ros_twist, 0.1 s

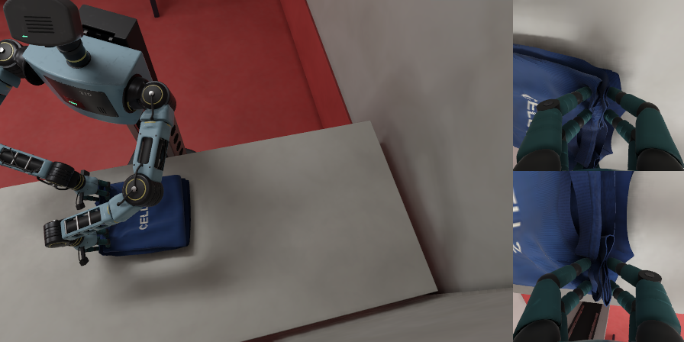R 320 33 77, -10 25 -96, 35 -90 -27, 19, tips 18 -18 130, 19 18 131, -19 17 131, -19 -17 130. L 486 111 76, -15 23 -96, 53 -80 -27, 18, tips 19 18 131, 19 -17 131, -19 -17 131, -19 16 131. Base. Camera 568 651 1362, -37 -6 -93, -29 96 5

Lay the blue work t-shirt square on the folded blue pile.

right_twist: {linear: {x: 0.012, y: -0.021, z: -0.002}, angular: {x: -0.17, y: -0.06, z: 0.02}}
right_gripper: {position: 0.019}
right_thumb: {thumb_x: 0.000, thumb_y: 0.000, thumb_z: 0.000}
right_index: {index_x: 0.000, index_y: 0.000, index_z: 0.000}
right_middle: {middle_x: 0.000, middle_y: 0.000, middle_z: 0.000}
right_ring: {ring_x: 0.000, ring_y: 0.000, ring_z: 0.000}
left_twist: {linear: {x: 0.008, y: -0.021, z: -0.001}, angular: {x: -0.13, y: -0.06, z: 0.00}}
left_gripper: {position: 0.018}
left_thumb: {thumb_x: 0.000, thumb_y: 0.000, thumb_z: 0.000}
left_index: {index_x: 0.000, index_y: 0.000, index_z: 0.000}
left_middle: {middle_x: 0.000, middle_y: 0.000, middle_z: 0.000}
left_ring: {ring_x: 0.000, ring_y: 0.000, ring_z: 0.000}
cmd_vel: {linear: {x: 0.000, y: 0.000}, angular: {z: 0.00}}
